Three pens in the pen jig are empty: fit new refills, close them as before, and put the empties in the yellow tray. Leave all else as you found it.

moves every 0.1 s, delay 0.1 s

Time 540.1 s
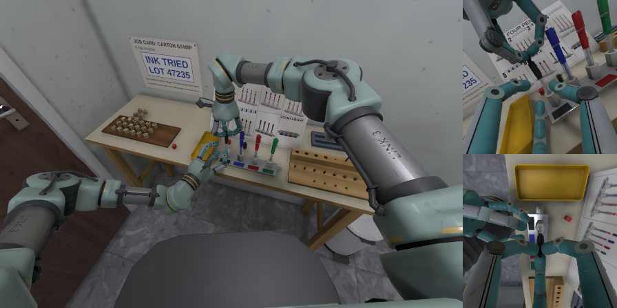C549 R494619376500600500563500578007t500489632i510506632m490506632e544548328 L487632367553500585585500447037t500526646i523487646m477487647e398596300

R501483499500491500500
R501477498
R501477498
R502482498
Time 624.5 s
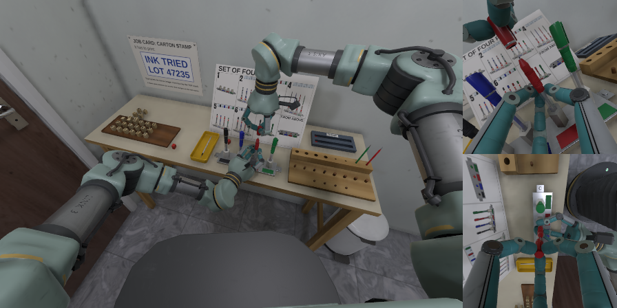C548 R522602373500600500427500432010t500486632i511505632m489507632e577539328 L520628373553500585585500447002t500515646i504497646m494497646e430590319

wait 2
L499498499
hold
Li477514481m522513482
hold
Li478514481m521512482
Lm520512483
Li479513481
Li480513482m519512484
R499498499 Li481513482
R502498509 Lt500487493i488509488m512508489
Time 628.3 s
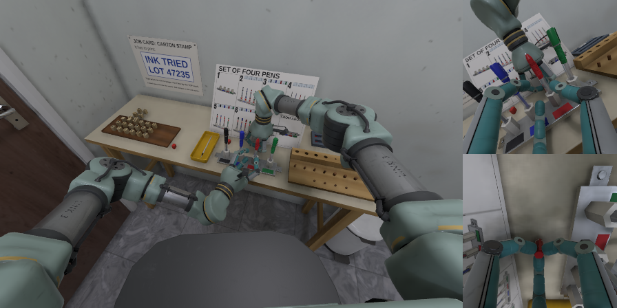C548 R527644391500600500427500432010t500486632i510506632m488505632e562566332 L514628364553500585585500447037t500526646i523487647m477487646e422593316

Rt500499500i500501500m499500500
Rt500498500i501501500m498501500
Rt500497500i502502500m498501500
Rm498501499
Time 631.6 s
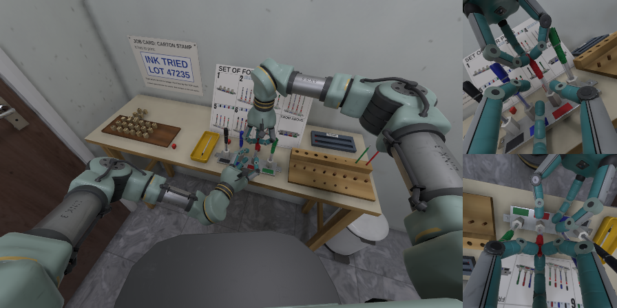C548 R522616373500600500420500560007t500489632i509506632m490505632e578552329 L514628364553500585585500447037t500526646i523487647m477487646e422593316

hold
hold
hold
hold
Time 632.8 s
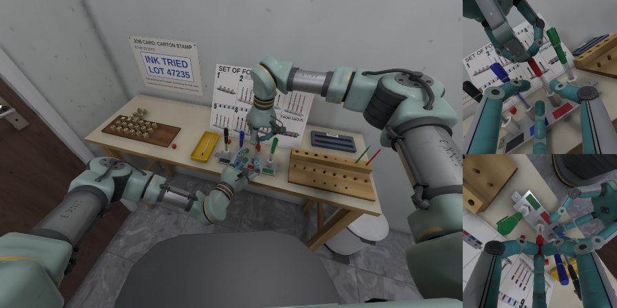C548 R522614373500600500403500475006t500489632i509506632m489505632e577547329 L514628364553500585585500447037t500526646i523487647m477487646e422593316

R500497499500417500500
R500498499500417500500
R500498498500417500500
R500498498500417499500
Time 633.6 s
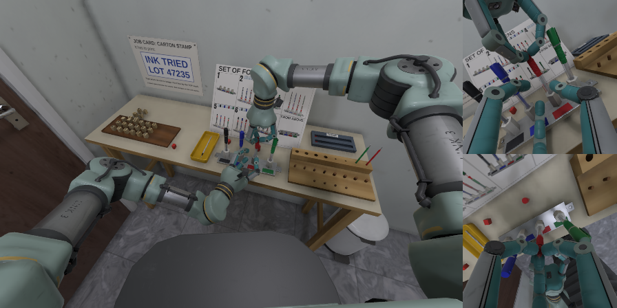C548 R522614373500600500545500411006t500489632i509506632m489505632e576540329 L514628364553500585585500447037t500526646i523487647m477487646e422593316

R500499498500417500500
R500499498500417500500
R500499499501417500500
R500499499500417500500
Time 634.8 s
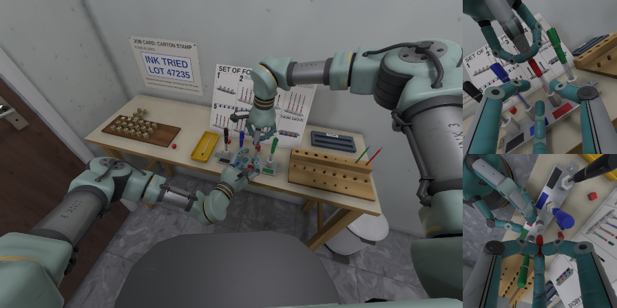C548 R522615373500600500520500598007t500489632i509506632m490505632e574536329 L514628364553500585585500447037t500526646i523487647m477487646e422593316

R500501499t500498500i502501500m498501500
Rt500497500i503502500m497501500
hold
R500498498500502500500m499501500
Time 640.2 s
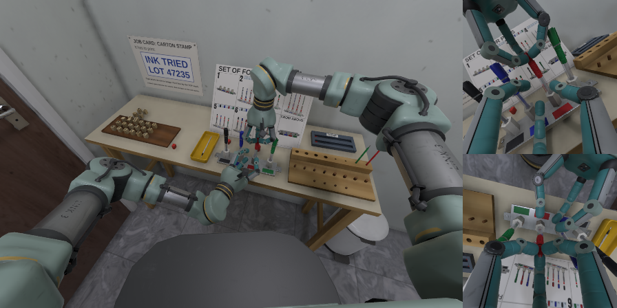C548 R522615373500600500414500551007t500489632i510506632m490505632e577551329 L514628364553500585585500447037t500526646i523487647m477487646e422593316

R500496499500430500500
R499497498500422500500
R499498498500418500500
R499498499501417500500
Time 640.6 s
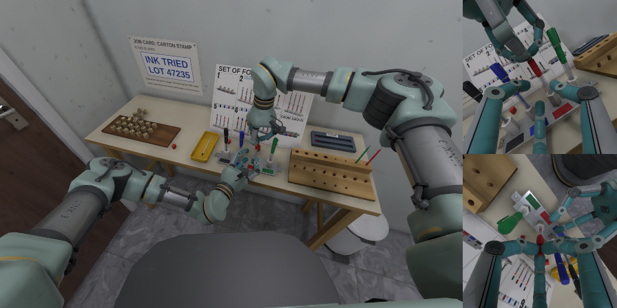C548 R522615373500600500403500475007t500489632i510506632m490505632e577547329 L514628364553500585585500447037t500526646i523487647m477487646e422593316

R500498499500417500500
R500498499500417500500
R500498499500417500500
R500498498500417500500
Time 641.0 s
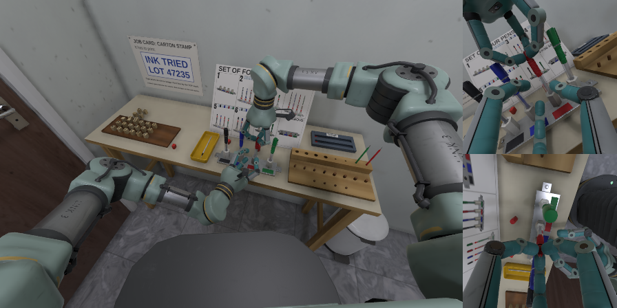C548 R522614373500600500459500409007t500489632i510506632m490505632e576543329 L514628364553500585585500447037t500526646i523487647m477487646e422593316

R500498499501417500500
R500498498501417500500
R500498499501417500500
R500498499500417499500
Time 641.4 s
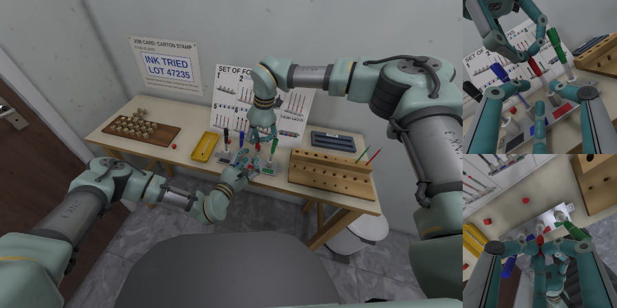C548 R522614373500600500545500411007t500489632i510506632m490505632e576541329 L514628364553500585585500447037t500526646i523487647m477487646e422593316

R500498499500417499500
R500498499500417500500
R500498499500417500500
R500499498500417500500
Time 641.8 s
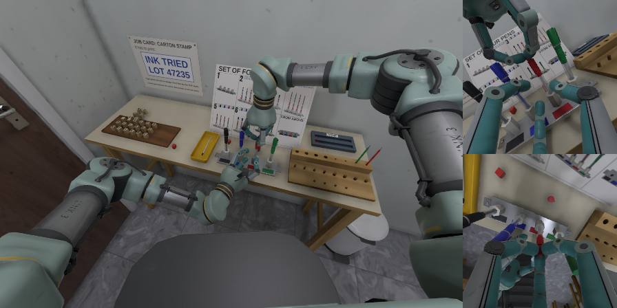C548 R522614373500600500598500479007t500489632i510506632m490505632e575538329 L514628364553500585585500447037t500526646i523487647m477487646e422593316

R500499499500417500500
R499499498500417500500
R499499499500417500500
R499499499500419500500
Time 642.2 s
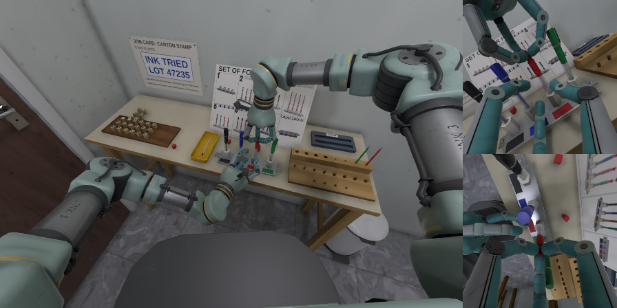C548 R522614373500600500577500563007t500489632i510506632m490505632e574536329 L514628364553500585585500447037t500526646i523487647m477487646e422593316

R500501499500428500500
R500503499500441500500t500508495i488494491m511494492
R500504498500462500500t500503498i496498497m504498497
R500503498500479500500t500499500i501500500m499500500
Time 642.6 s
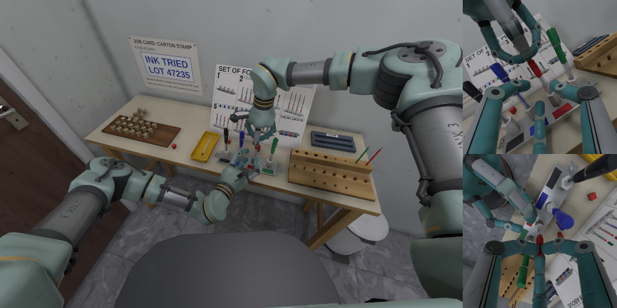C548 R522615373500600500519500598007t500489632i510506632m490505632e574536329 L514628364553500585585500447037t500526646i523487647m477487646e422593316

Rt500498500i502501500m498501500
Rt500497500i502501500
Rm499501500
R500497499500503500500t500499500
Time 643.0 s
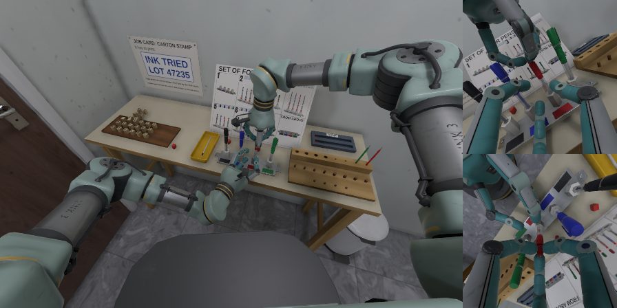C548 R522616373500600500512500599012t500486632i512507632m488506632e574536329 L514628364553500585585500447037t500526646i523487647m477487646e422593316

R500493499500514500500m499501500
R500488499500529500500
R500489499500549500500t500499500
R500492499500565500500t500499501
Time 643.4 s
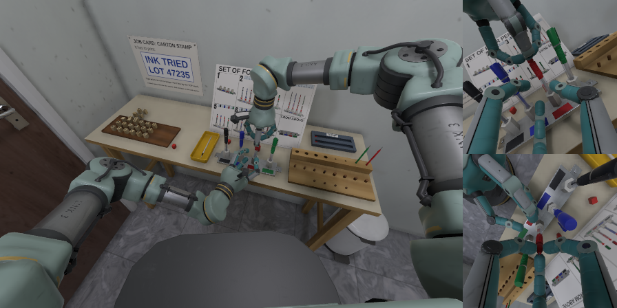C548 R522614373500600500536500593013t500486632i513507632m488507632e574535329 L514628364553500585585500447037t500526646i523487647m477487646e422593316

R499496498500575500500
R499498499500580500500
R499498499500582500500
R500499499500583500500
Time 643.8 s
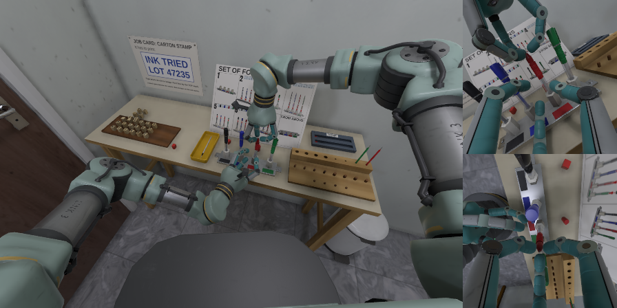C548 R522613373500600500593500537013t500485633i513507632m487507632e574536329 L514628364553500585585500447037t500526646i523487647m477487646e422593316

R500498498500583500500
R500498498501583500500
R500498498501583500500
R500499498500583500500
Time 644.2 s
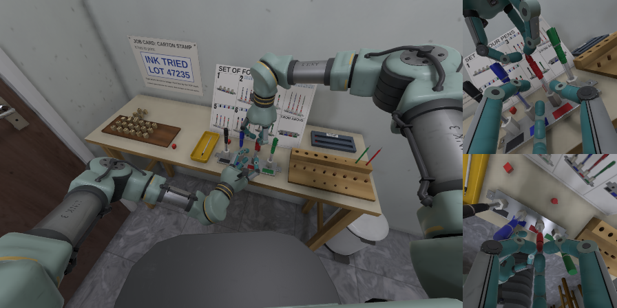C548 R522613373500600500587500450013t500485633i513507632m487507632e575537329 L514628364553500585585500447037t500526646i523487647m477487646e422593316

R500499499500583500500
R500499499500583500500
R500499499500583500500
R500499499500583500500
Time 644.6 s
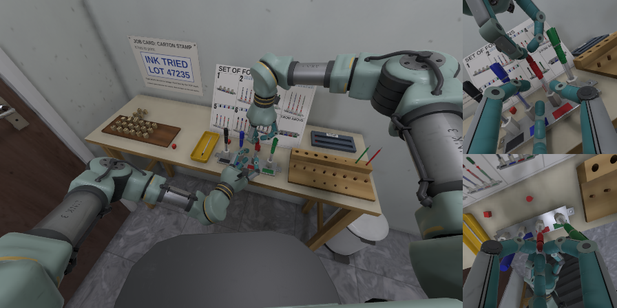C548 R522613373500600500516500401013t500485633i513507632m487507632e576540329 L514628364553500585585500447037t500526646i523487647m477487646e422593316

R500499499500583500500
R499499498500583500500
R499498499500583500500
R499498498500583500500
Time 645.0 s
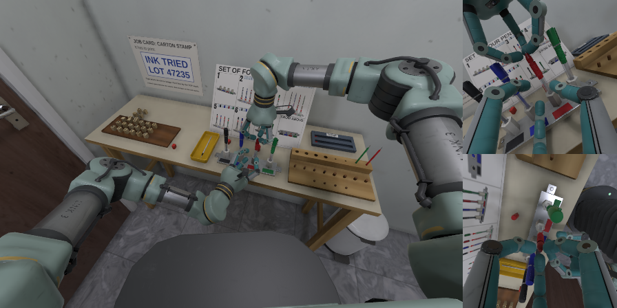C548 R522613373500600500433500426013t500485633i513507632m487507632e576543329 L514628364553500585585500447037t500526646i523487647m477487646e422593316

R500499499500583500500
R500499499500583500500
R500499499500583500500
R500500499501580500500
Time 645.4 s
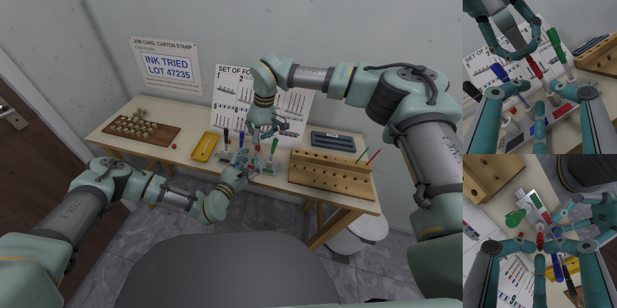C548 R522613373500600500400500506013t500485633i513507632m487507632e577546329 L514628364553500585585500447037t500526646i523487647m477487646e422593316

R500504498501562500500
R500508498500541500500
R500508498500521500500
hold
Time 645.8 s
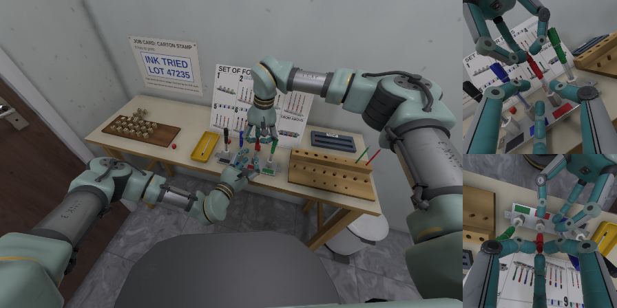C548 R522615373500600500419500558013t500485633i513507632m487507632e577550330 L514628364553500585585500447037t500526646i523487647m477487646e422593316

hold
hold
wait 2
Rt500505500i496498500m504498500
hold
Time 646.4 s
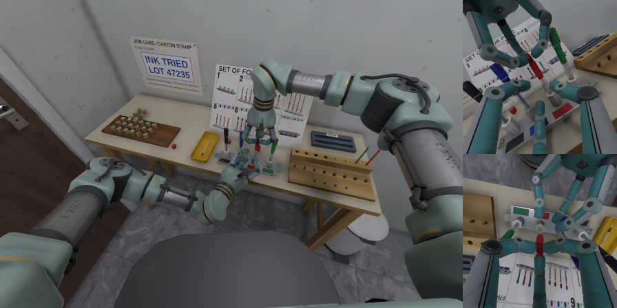C548 R522616373500600500420500560013t500485633i513507632m488507632e577550330 L514628364553500585585500447037t500526646i523487647m477487646e422593316

Rt500505500m504498500
Rt500502498i497499498m503499498
Rt500506495i492495493m508495493
Rt500510492i486492488m514492488
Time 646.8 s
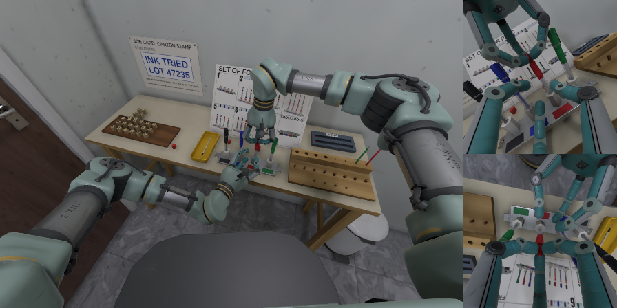C548 R522616373500600500420500560008t500489633i510506633m490506633e577550330 L514628364553500585585500447037t500526646i523487647m477487646e422593316

R499498499500498500500t500510492i486491488m514491488
R499495499500495500500
R499494499500480500500
R499494499500457500500i485492488
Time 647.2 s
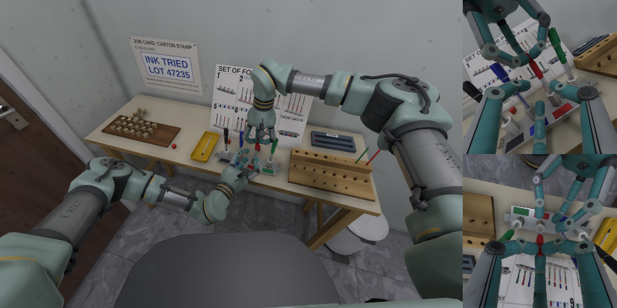C548 R522615373500600500418500558007t500489632i510506632m491506632e577550329 L514628364553500585585500447037t500526646i523487647m477487646e422593316

R500496499500437500500
R500497499500424500500
R500497499500420500500
R499498498500418500500
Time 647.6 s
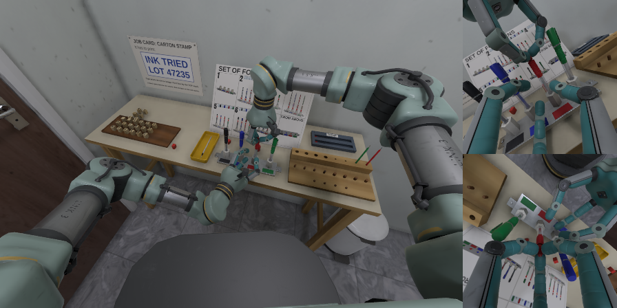C548 R522615373500600500400500497007t500489632i510506632m491506632e577546329 L514628364553500585585500447037t500526646i523487647m477487646e422593316

R499498498500417500500
R500498499500417500500
R500498499500417500500
R500498499500417500500
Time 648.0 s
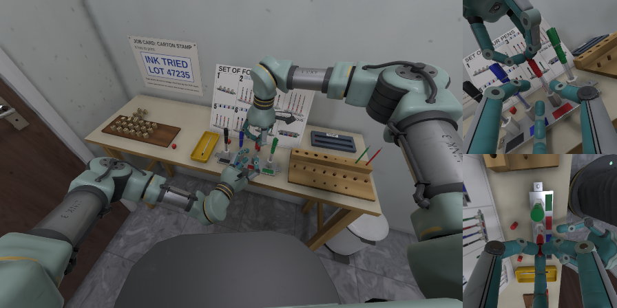C548 R522615373500600500439500420007t500489632i510506632m491506632e576543329 L514628364553500585585500447037t500526646i523487647m477487646e422593316

R500498498500417500500
R500498499501417500500
R500498498500417500500
R500498499500417500500
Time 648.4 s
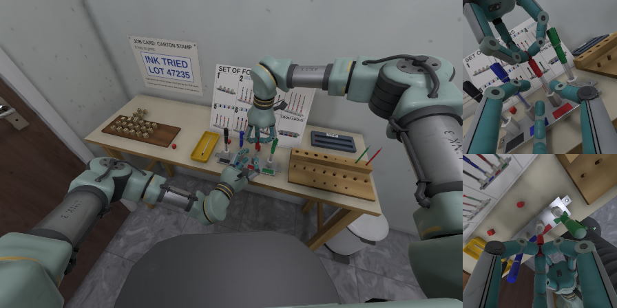C548 R522614373500600500524500403007t500489632i510506632m491506632e575540329 L514628364553500585585500447037t500526646i523487647m477487646e422593316

R500498498500417500500
R500498499500417500500
R500498499500417500500
R500499499500417500500
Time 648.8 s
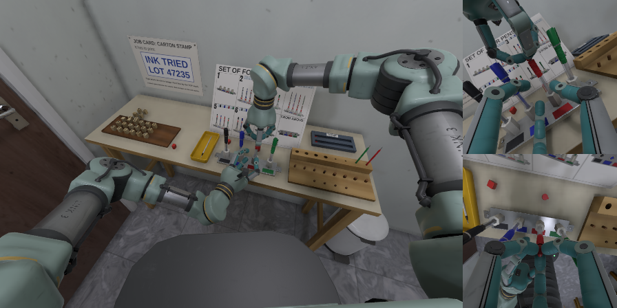C548 R522614373500600500591500458007t500489632i510506632m491506632e575538329 L514628364553500585585500447037t500526646i523487647m477487646e422593316

R500499499500417500500
R500499499500417500500
R500499499500417500500
R500499499500417500500
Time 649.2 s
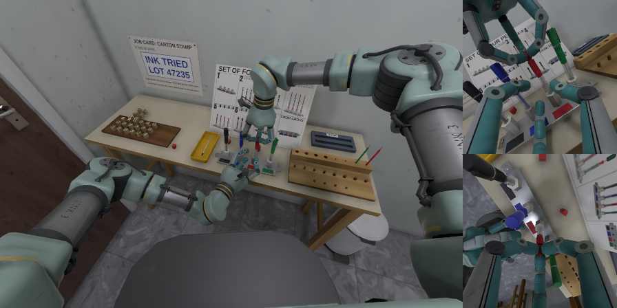C548 R522614373500600500590500545007t500489632i510506632m491506632e574536329 L514628364553500585585500447037t500526646i523487647m477487646e422593316

R500500499500423500500
R500502498500434500500
R500503498500451500500t500505497i492496495m507495495
R499502499500471500500t500500501i499500500m501500500
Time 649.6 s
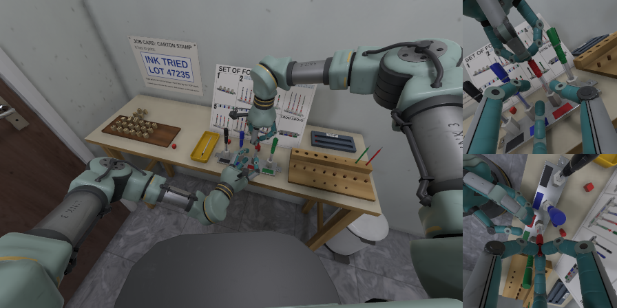C548 R522615373500600500530500595007t500489632i510506632m491506632e574535329 L514628364553500585585500447037t500526646i523487647m477487646e422593316

R499501499t500498500i501501500m499501500
Rt500497500i503501500m498502500
Rt500498499
hold
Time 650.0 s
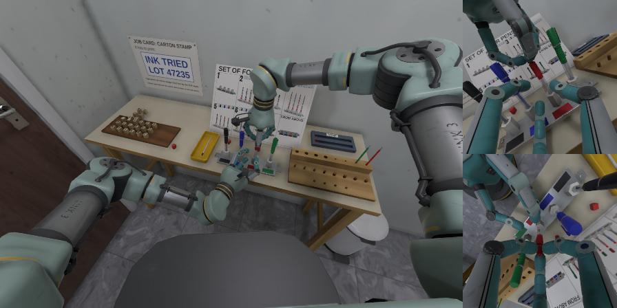C548 R522616373500600500513500599011t500486632i512507632m489507632e573535329 L514628364553500585585500447037t500526646i523487647m477487646e422593316

R500496499500507500500i500501500
R500491498500520500500t500499500m499500500
R500488499501539500500
R500490498501557500500m499500500
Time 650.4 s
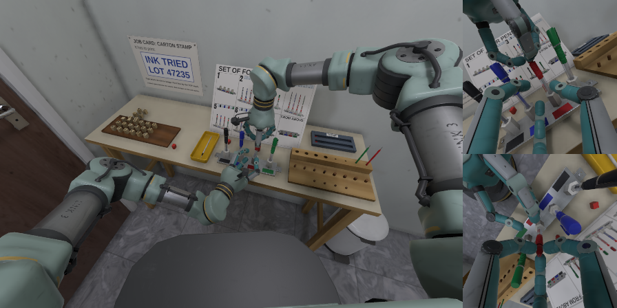C548 R522615373500600500523500597013t500486632i512507632m488508632e574535329 L514628364553500585585500447037t500526646i523487647m477487646e422593316

R500494499500571500500
R500497498500578500500i501500500
R500499499500582500500
R500499499500583500500
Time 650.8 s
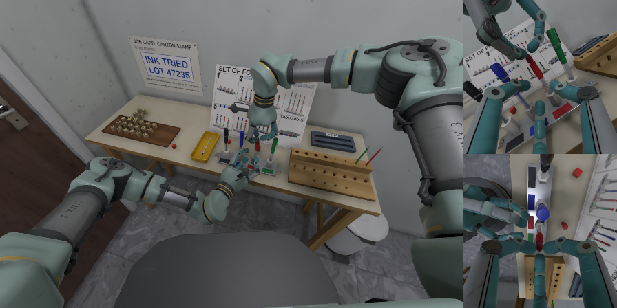C548 R522613373500600500583500556014t500485632i513508632m488508632e574535329 L514628364553500585585500447037t500526646i523487647m477487646e422593316

R500499499500583500500
R500499498500583500500
R499498498500583500500
R499498499501583500500
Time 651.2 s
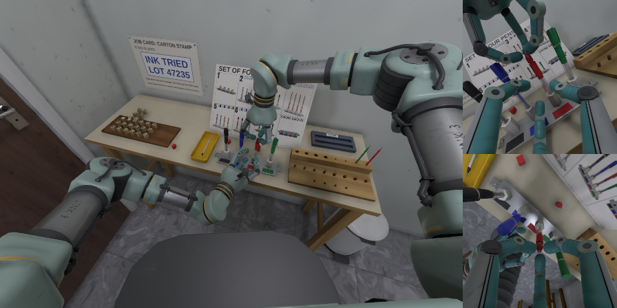C548 R522613373500600500596500471014t500485632i513508632m488508632e575537329 L514628364553500585585500447037t500526646i523487647m477487646e422593316

R500498498501583500500
R500499499501583500500
R500499498500583500500
R500499499500583500500
